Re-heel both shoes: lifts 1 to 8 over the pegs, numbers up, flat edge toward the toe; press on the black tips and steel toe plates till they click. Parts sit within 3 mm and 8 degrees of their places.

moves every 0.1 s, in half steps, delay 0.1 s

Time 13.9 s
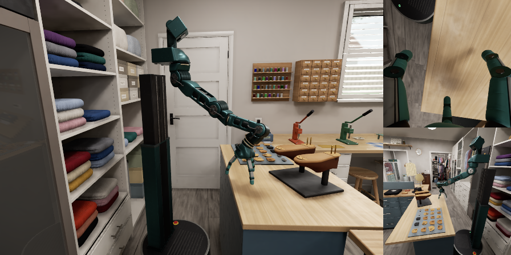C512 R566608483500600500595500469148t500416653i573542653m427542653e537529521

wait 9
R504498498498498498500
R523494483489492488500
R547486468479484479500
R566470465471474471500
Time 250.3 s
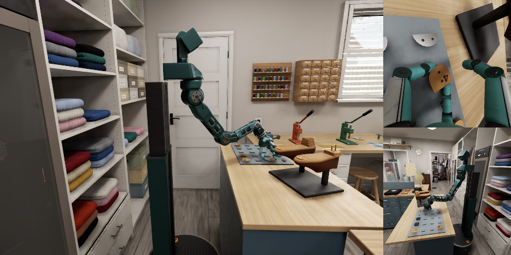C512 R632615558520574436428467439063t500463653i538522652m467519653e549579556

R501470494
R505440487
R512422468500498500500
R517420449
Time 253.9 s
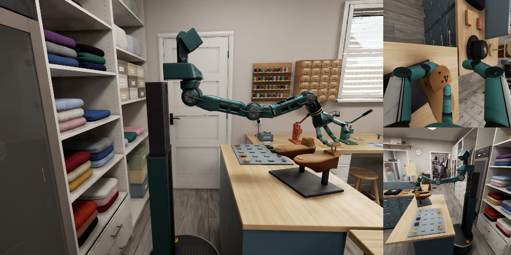C512 R673564477532574441445464424063t500465652i538522652m466520653e583531513

R501512502
hold
R500502500
hold
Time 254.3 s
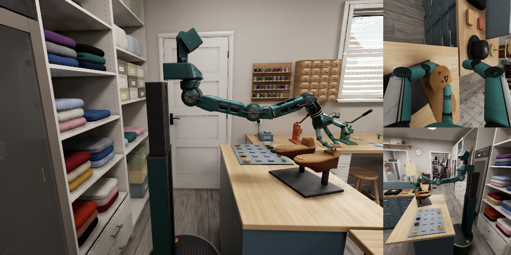C512 R673566477532574441446464424063t500465652i538522652m465520653e582533513

hold
R500508500
R500518500
R500524500
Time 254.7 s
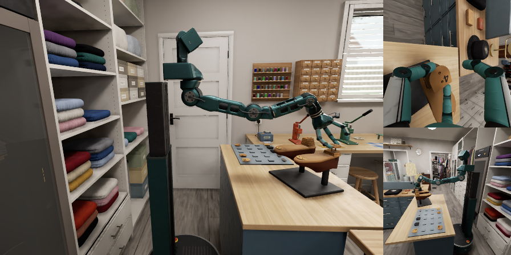C512 R673566477532574441446464424063t500465652i538522652m465520653e582533513

R500522500
R500518502
R500514502
R500508500
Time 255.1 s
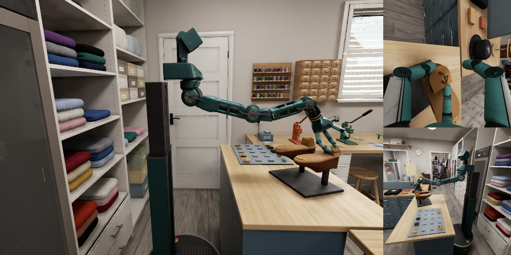C512 R673571477532574441445464424063t500465652i538522652m465520653e582535513

hold
R500500500
hold
Rt500490500i495497500m496503500
Rt500484500m493504500
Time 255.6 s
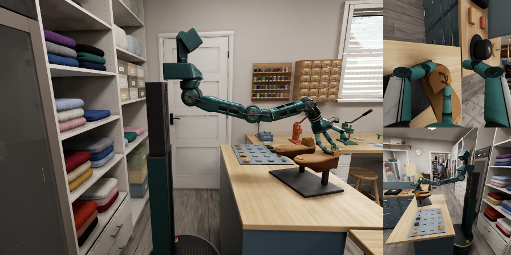C512 R673572477532574441446464424063t500465652i538522652m465520653e582535513

Rt500480499m490506500
Rt500492500m494503500
Rt500503500m500500499
Rt500508501m504498499
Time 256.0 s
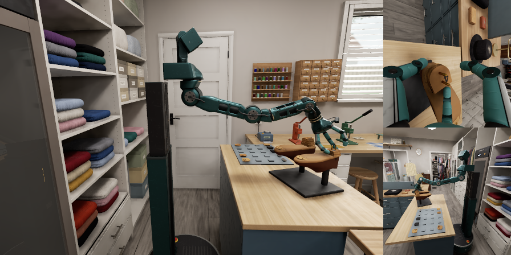C512 R673572477532574441446464424077t500448651i534519652m457525653e582535513

hold
Rt500503501
hold
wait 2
R498468501
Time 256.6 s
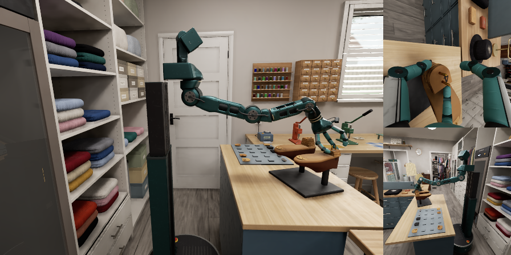C512 R673572477532574441446464424069t500455653i533519652m461523652e582535513

R494438507500502500500
R475440527500504500500
R451466550500506500500
R432486567500510500500
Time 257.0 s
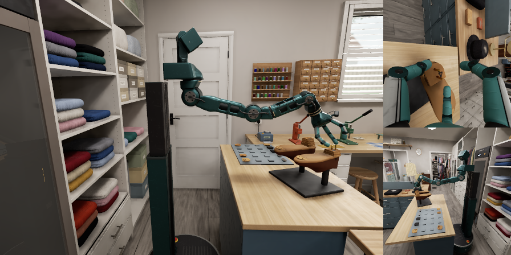C512 R671563479532574441445464425069t500455653i533519652m461523652e582535514

R423494576500512500500
R418500583500514500500
R418504583500518500500
R420512581500520500500
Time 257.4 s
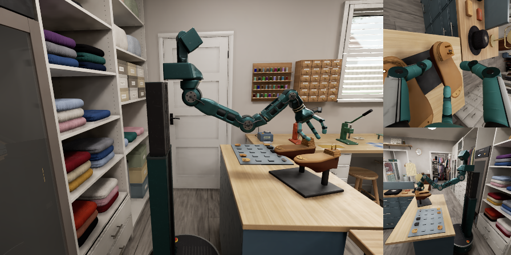C512 R658561492529574439440465428069t500455653i533519652m461523652e577552523

R420524579500518500500
R423536578500518502500
R423542578500520502500
R425548576500520500500
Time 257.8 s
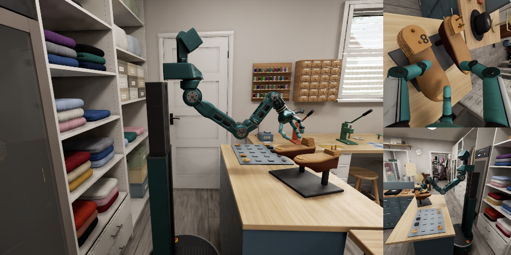C512 R639565511521574436430465437069t500455653i533519652m461523652e569564535

R426554572500518500500
R429558569500518500500
R432562567502518500500
R434562568500516500500
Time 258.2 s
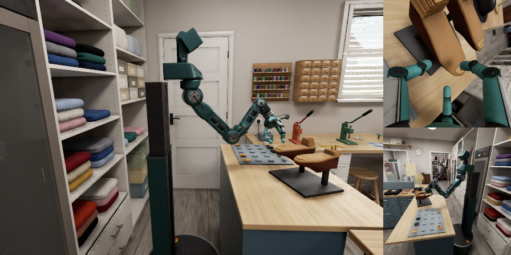C512 R623576526512574434422466447069t500455653i533519652m461523652e558575545

R434562568500514500500
R432562567500514500500
R432562567500514500500
R432562566500512500500
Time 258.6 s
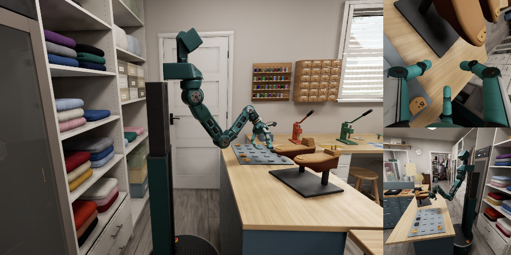C512 R611587539506574433418466455069t500455653i533519652m461523652e545583551

R432564566502512500500
R437558561502510500500
R447550555500508500500
R464534536
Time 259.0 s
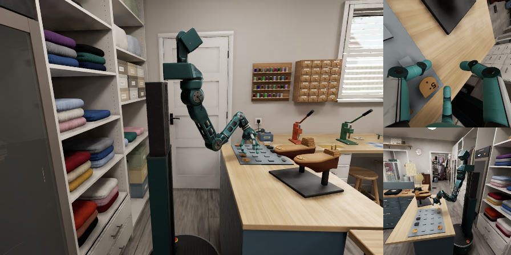C512 R596600553501574433414467462069t500455653i533519652m461523652e533588554

R484514515
hold
hold
hold
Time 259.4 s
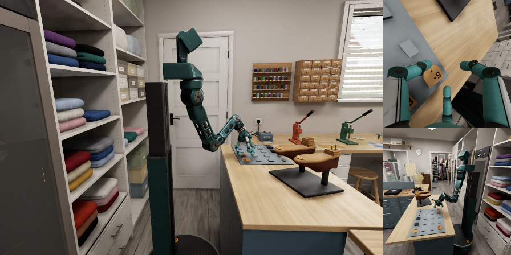C512 R590606559499574433413467465069t500455653i533519652m461523652e530589555

hold
R500500502
hold
hold
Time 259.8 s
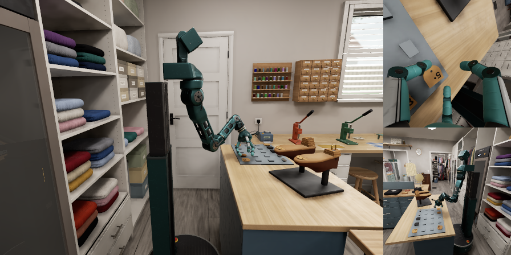C512 R590606559499574433413467464069t500455653i533519652m461523652e530589555

R502502500
R502524500
R500544500
R498544500
R500530500
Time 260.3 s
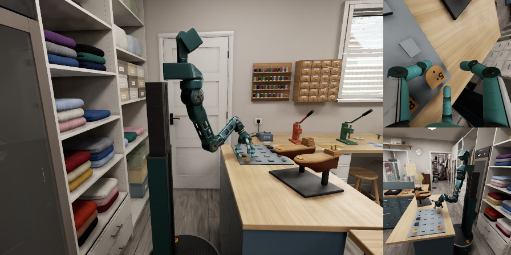C512 R590611559499574433413466465069t500455653i533519652m461523652e529590554

R500516500
hold
hold
Rm509495500
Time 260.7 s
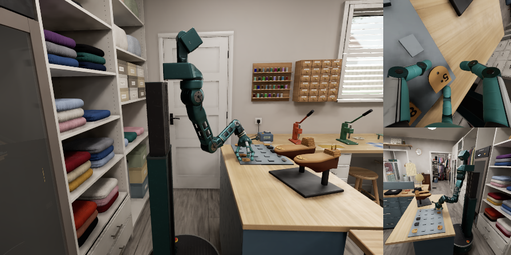C512 R590615559499574433413467464069t500456653i533519652m461523652e528591553

Rt500515499
Rt500516499
Rt500513499
Rm505497499
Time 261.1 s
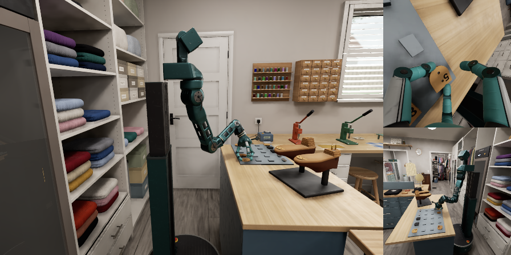C512 R590615559499574433413467464058t500465653i533519652m466520653e527591553

Rm509495498
Rt500505499m513493497
Rm516491496
Rm516491496
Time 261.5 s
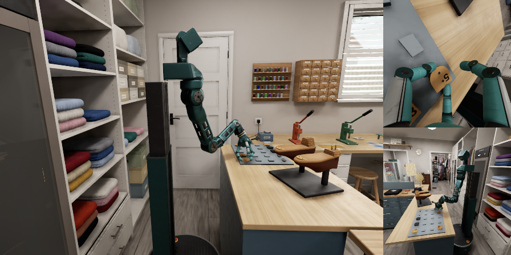C512 R590615559499574433413466464057t500465653i533519652m467519653e528591553

Rm517490495
hold
hold
R506470493
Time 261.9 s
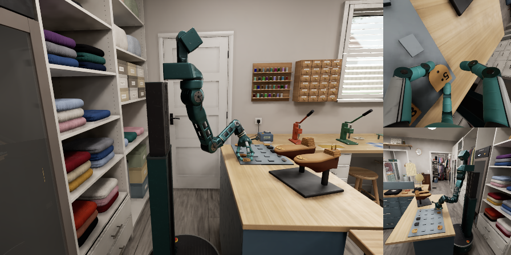C512 R590615559499574433413466464057t500462654i533519652m470517653e527591553

R512442484
R527428467500498500500
R542428449500496500500
R550428438500494500500
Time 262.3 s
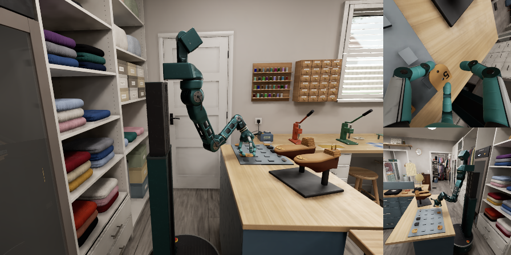C512 R594603554500574433413467463057t500462654i533519652m471517653e531589554

R553430437500492500500
R553430437500492500500
R551432436498492500500
R554432439498490500500
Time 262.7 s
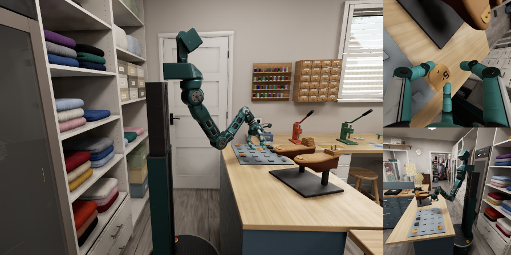C512 R604590543503575434415467459057t500462654i533519652m471517653e542585552

R556432442499488498500
R558432440500488494500
R559438438500490494500
R557452428498488500500
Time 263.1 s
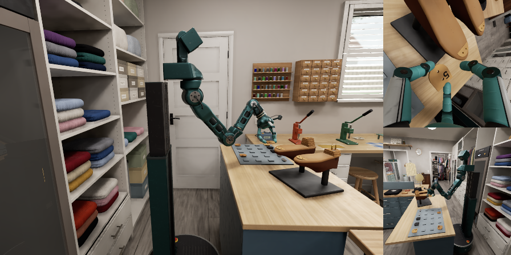C512 R617574528511574434418469452057t500462654i533519652m471517653e554578548

R555470419499486504500
R559480414500486506500
R563484415499486504500
R564484415500486502500
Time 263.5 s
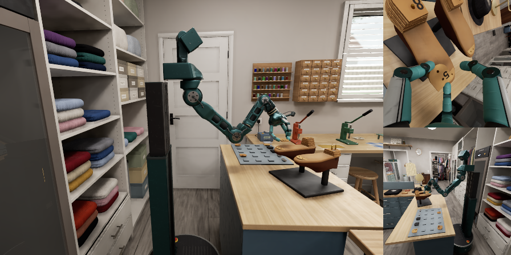C512 R628568514514574434423467446057t500462654i533519652m471517653e564570538

R565486419500486500500
R565484419500486498500
R565484419500486498500
R568484418500488500500
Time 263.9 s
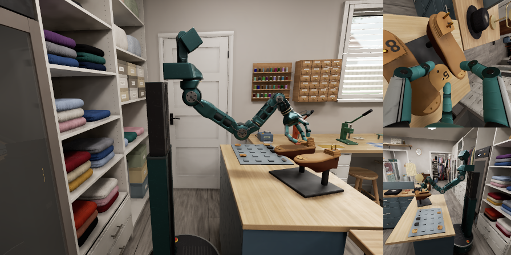C512 R644565494520574436430466438057t500462654i533519652m471517653e571562526

R565484419500490500500
R559486430500492498500
R548488442499494498500
R529492468
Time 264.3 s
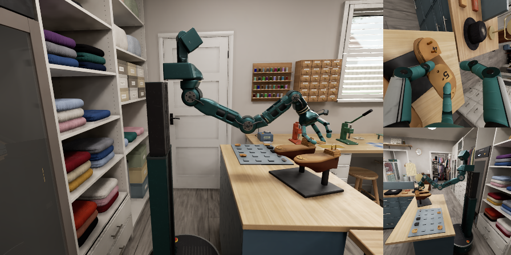C512 R657562478524574438434466434057t500462654i533519652m471517653e576550516

R511496490
R501500502500498500500
hold
hold
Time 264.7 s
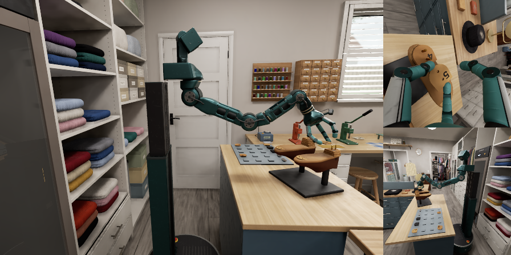C512 R659561475525574438435465433057t500462654i533519652m471517653e578546513

R524502504501506496500
R548504506501512496500
R559506511501514496500
R555506510499512496500
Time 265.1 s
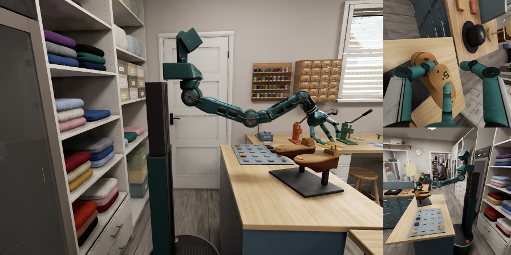C512 R664561476523574437431467435057t500462654i533519652m471517653e580541514

R535506509499508496500
R514506503
R502510500
R500508500
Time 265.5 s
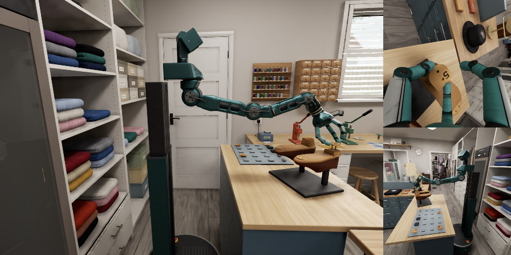C512 R671563477521573435427468440057t500462654i533519652m471517653e583532516

R500512500
R500512500
hold
hold
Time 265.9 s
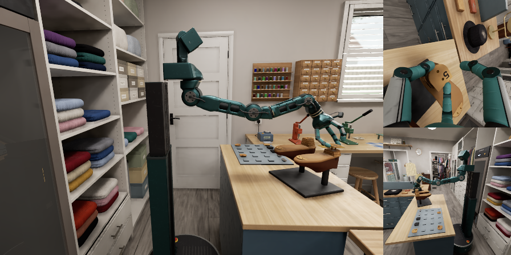C512 R671566477521573435427468440057t500462654i533519652m471517653e583533516

hold
hold
R500514500
R500526500
R500526502
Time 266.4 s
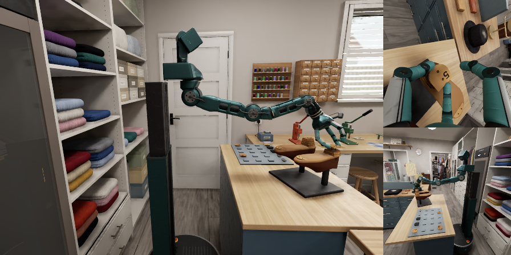C512 R671567477521573435427468440057t500462654i533519652m471517653e583534516

R500516500
R500508500
hold
hold
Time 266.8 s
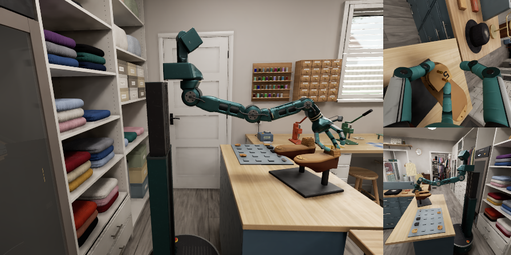C512 R671570477521573435427468440057t500462654i533519652m471517653e582535516

hold
Rt500491499i502501500m492504500
Rt500484499m488507500
Rt500480498m488507500
Rt500491499m491505499
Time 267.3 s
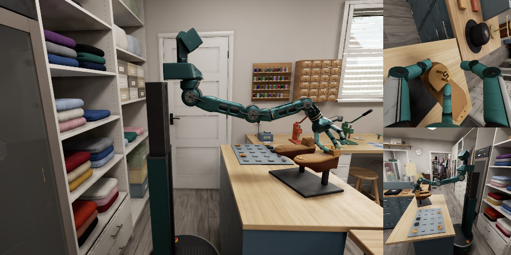C512 R671570477521573435427468440070t500451653i535520652m464521653e582535516

Rt500505500m499500500
Rt500512500m503498500
Rt500511500
hold
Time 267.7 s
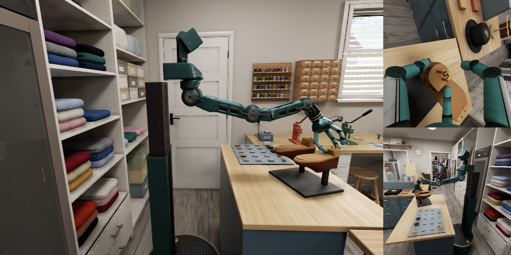C512 R671570477521573435427468440071t500453652i535520652m461522653e582535516

hold
hold
R499470504
R495442513502500500500
R481446545506498500500
